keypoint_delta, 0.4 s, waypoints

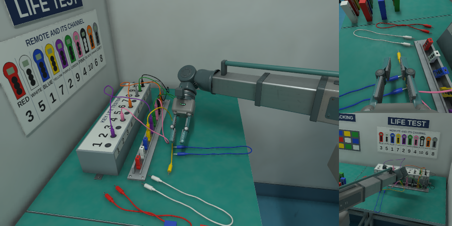R 10 455 570, -22 56 -80, -96 0 27, 21. Base. Camera 538, -2 53 85, 100 4 0

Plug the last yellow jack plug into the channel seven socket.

R471530461514502501513502496 B500500500
